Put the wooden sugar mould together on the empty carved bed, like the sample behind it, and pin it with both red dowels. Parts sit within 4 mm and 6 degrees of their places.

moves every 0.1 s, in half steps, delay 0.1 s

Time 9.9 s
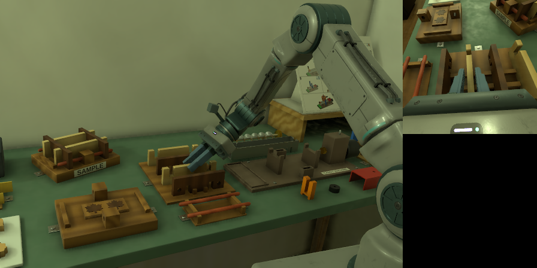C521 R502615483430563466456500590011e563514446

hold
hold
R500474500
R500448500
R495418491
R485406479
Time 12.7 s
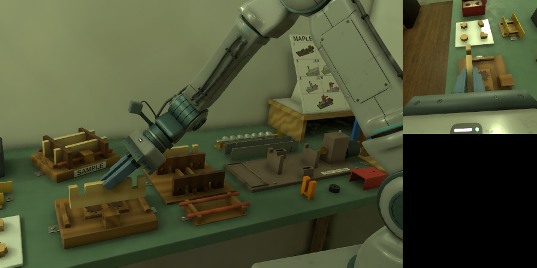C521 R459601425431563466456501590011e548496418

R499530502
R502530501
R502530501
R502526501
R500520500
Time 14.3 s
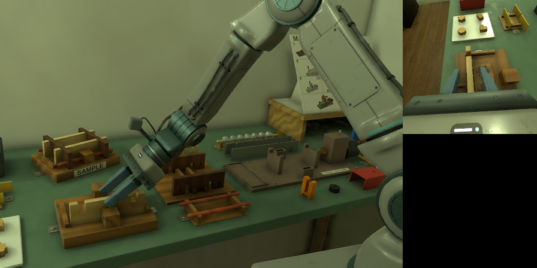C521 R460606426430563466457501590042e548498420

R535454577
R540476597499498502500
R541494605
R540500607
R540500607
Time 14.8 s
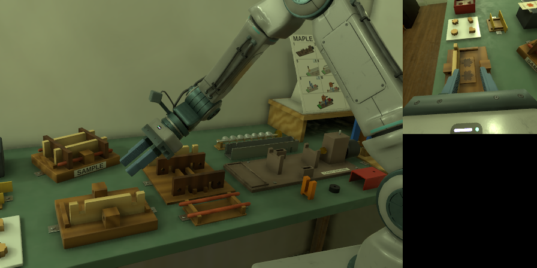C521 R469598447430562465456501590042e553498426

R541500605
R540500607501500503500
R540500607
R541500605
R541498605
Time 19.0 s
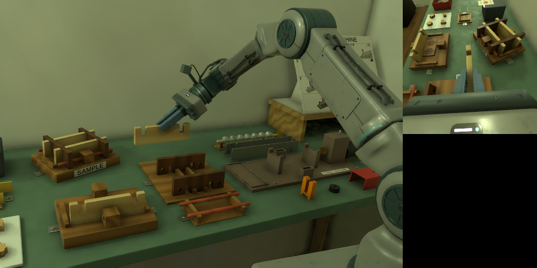C521 R478592490429561465456500590011e554513441

R449500403
R449500403
R449500403
R449500403
R450500402
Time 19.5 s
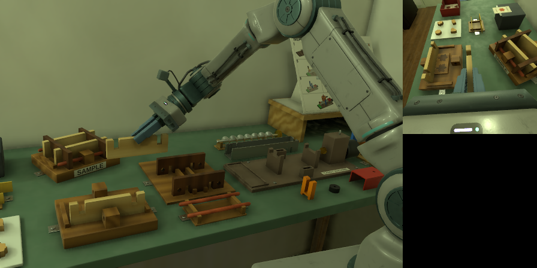C521 R465592465429561465456500590011e550503429

R451502404500502500500
R452512407
R456524417
R471536445
R485538472
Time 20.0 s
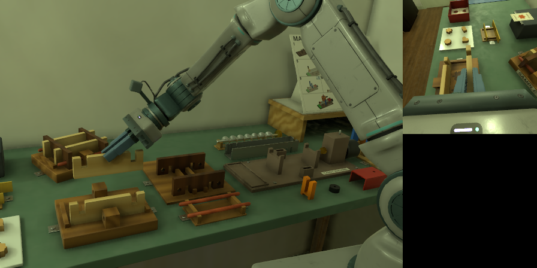C521 R453596442428561466457500590011e545501422

R497524492
hold
R502500501
hold
hold
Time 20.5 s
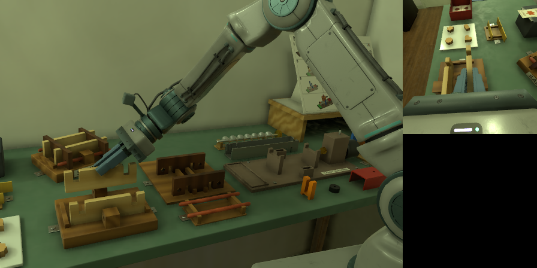C521 R452600440428561466457500590011e544502423

hold
R499508502499498502500
R497518503
R497528503
R499528502
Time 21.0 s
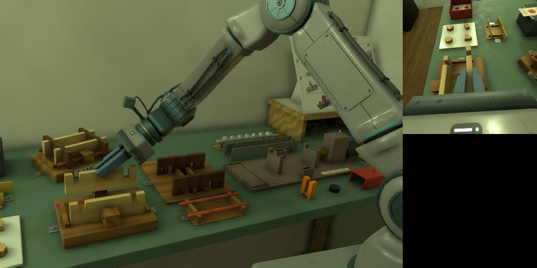C521 R451603441428560465456500590011e543505425

R502528501
R500528500
R500524500
R500520500
R500510500
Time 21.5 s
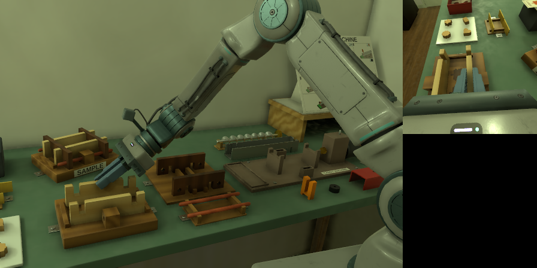C521 R452610441428560465456500590011e542509428

R500504500
hold
hold
R500502500500500500531
hold
hold
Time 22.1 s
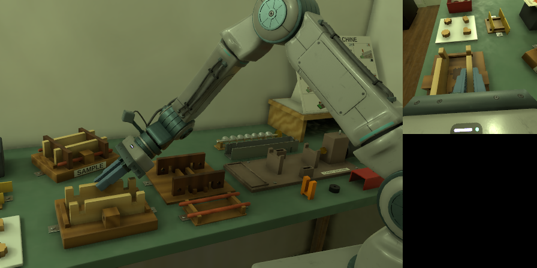C521 R452611441428561465456499590042e541509428

hold
R504486502
R507466503
R523448512
R547442522501500498500
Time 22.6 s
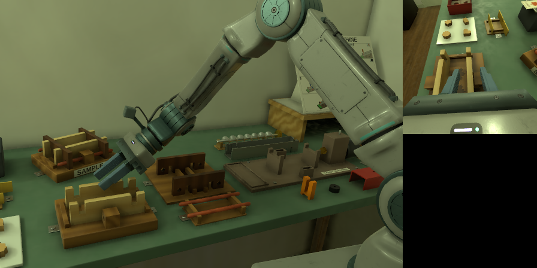C521 R453605441428560465456499590042e544505426

R572452536502500494500
R589474545503500493500
R597494548504498491500
R600502552504500491500
R600502552504500491500
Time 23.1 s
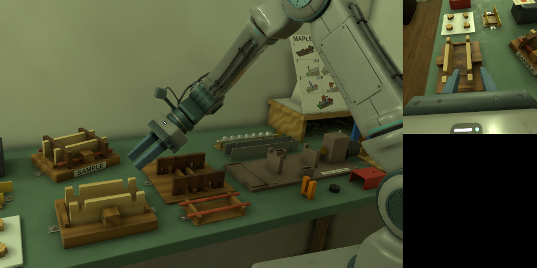C521 R475599453432566467456500590042e554497425

R601500550504500491500
R601500550504498491500
R600502552504500491500
R598510551504500491500
R593520547504500491500
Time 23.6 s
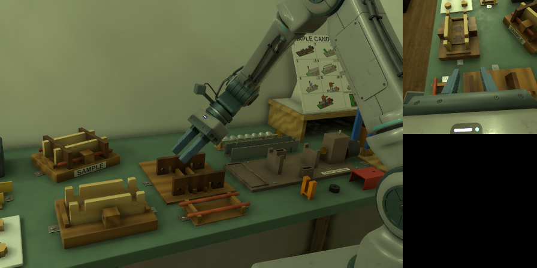C521 R501599466437572470456500590042e563495427

R574530537503500493500
R543536522502500494500
R516532509
R501518503
R500504500
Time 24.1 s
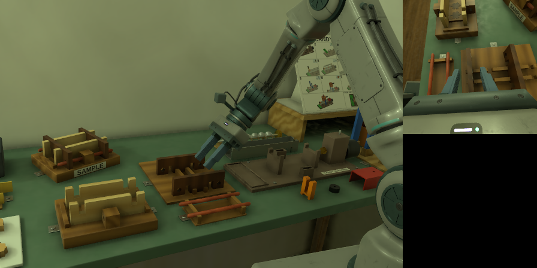C521 R511606471440575471456500590042e565498432

hold
hold
R494512498
R492524494
R489536491
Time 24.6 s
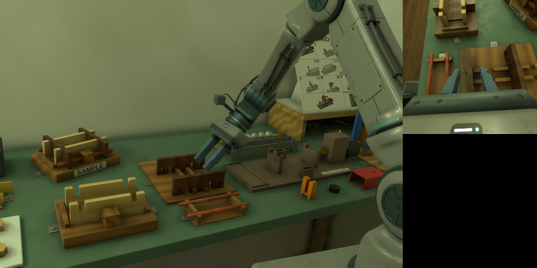C521 R510609470440575471456500590042e565499433

R489536491
R490532494
R493526497
R496514498
hold
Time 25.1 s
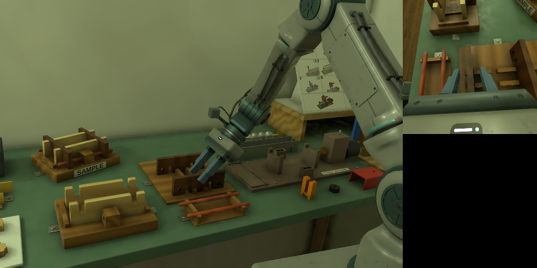C521 R508616469440575470456500590042e563503436

hold
R500500500500500500460
R500500500500500500460
R500500500500500500469
hold
hold
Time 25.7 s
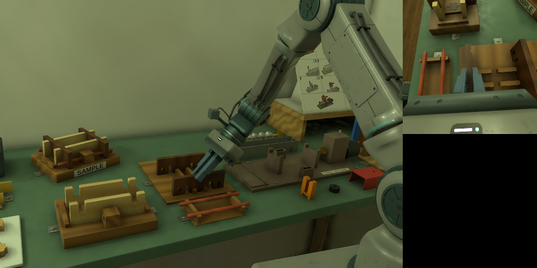C521 R508616469440575471456500590011e563503436

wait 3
R500476500
R501448498
R497418497502502501500
R492402494500506500500
R476404486500516500500
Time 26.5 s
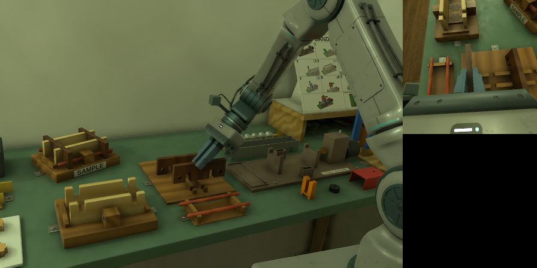C521 R507602468440575472458500591011e565494428

R459422474500526500500
R445454466500534500500
R440480467498538499500
R439496469500540500500
R442500468500540500500
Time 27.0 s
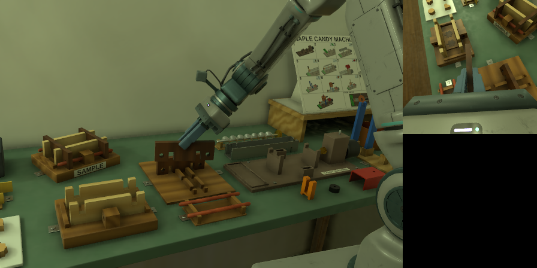C521 R494591461435575491486500599011e565485413

R443500466500540500500
R444500468500540500500
R445500466500538500500
R445500466500538500500
R445498466500540500500e473496465
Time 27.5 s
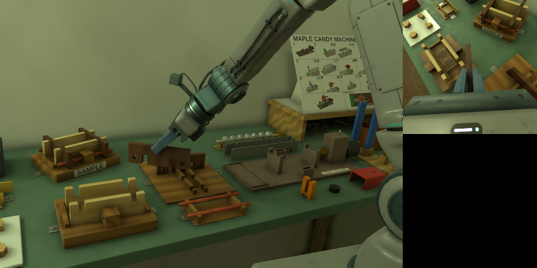C521 R479591453435575514520500598011e562482405

R445500466500540500500
R449500466500536500500
R454500470500532500500
R457500474500532500500
R455498473500534500500
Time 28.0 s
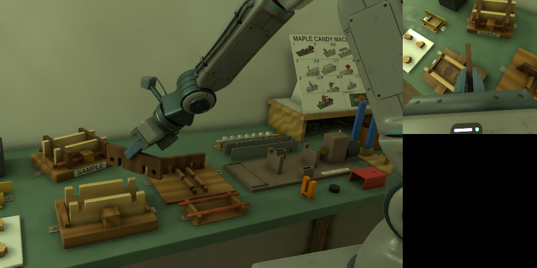C521 R467591445443575533550500587011e549483390

R454498470499534502500
R451498467499536502500
R447498465500538500500
R444498462502538501500
R447500461502538501500
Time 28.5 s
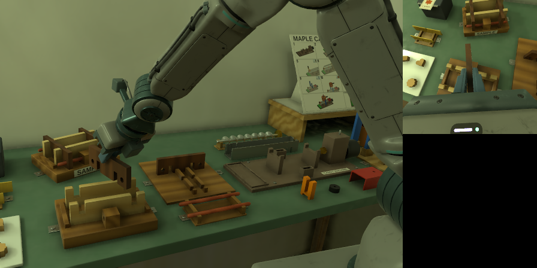C521 R454591437456575549575500566011e534490367

R449504462500538500500e447554424
R452512465500536500500e450558438
R463524474500526500500
R480528485500516500500
R493518495
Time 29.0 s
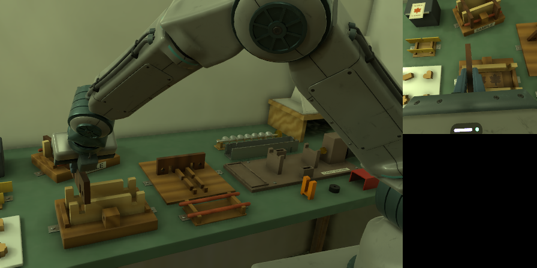C521 R444595429471575559590500544011e523503354

R498506499500502500500
hold
hold
hold
R502500501
R500506504
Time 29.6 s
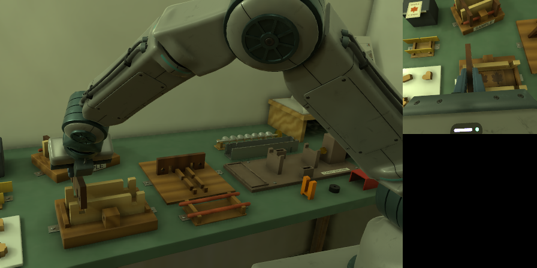C521 R444596429471575559590500544011e522504353

R500514511503500499500
R500524511
R500530504
R500538500
R500544500
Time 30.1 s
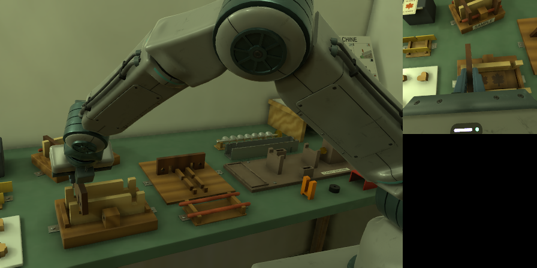C521 R444602431472575560590499544011e519508353

R502542501
R500532500
R501524498
R500520500
hold
